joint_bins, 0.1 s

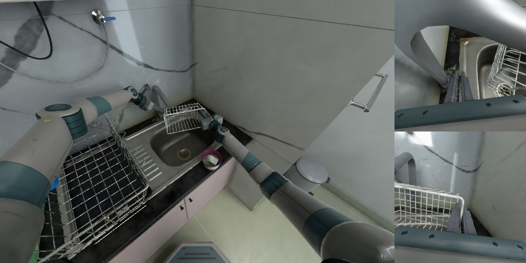R joints 38 11 -43 67 -49 -7 81, 876 -20 974, 90 43 0, 43 -90 0, 5. L joints 78 28 -98 43 119 -38 -42, 903 240 941, 49 -43 -76, -67 -74 -1, 7. Torso joints 804. Base. Head 0 46. Camera 134 2 1530, 69 0 -72, 0 -100 0

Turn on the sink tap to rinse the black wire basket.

128 128 127 128 128 128 128 0 125 127 132 126 132 130 120 1 128 128 128 128 128 128
